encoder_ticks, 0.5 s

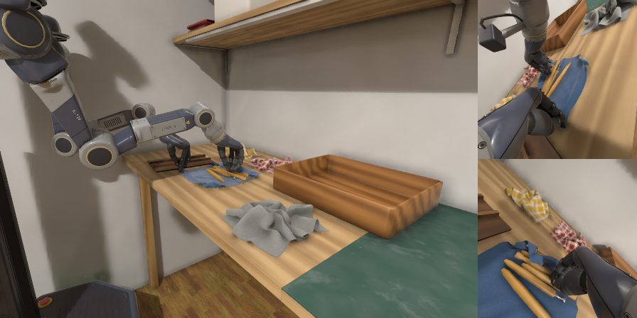R joints -33 32 35 76 -5 -63 -21, 604 -84 793, 7 2 -100, 95 29 7, 0, tips 15 43 124, 21 53 126, 4 51 125, -13 51 121, -27 53 109. L joints -8 7 -18 102 3 -68 -1, 451 17 785, 5 -2 -100, -88 47 -5, 0, tips 13 -48 122, 22 -48 125, 3 -46 124, -13 -47 122, -28 -49 109. Torso joints 554. Base. Camera 226 -893 1070, 44 86 -27, 89 -46 1
1670,2413,2451,2909,1997,1328,1811,0,15,43,124,21,53,126,4,51,125,-13,51,121,-27,53,109,1957,2123,1842,3208,2081,1275,2034,0,13,-48,122,22,-48,125,3,-46,124,-13,-47,122,-28,-49,109,554,0,0,2048

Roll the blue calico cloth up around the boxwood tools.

1685,2430,2448,2922,1996,1291,1800,8,15,37,125,21,59,126,4,57,125,-13,58,121,-27,60,109,1957,2123,1842,3208,2080,1275,2035,0,18,-70,111,19,-33,118,5,-39,121,-13,-48,122,-28,-49,109,554,0,0,2048
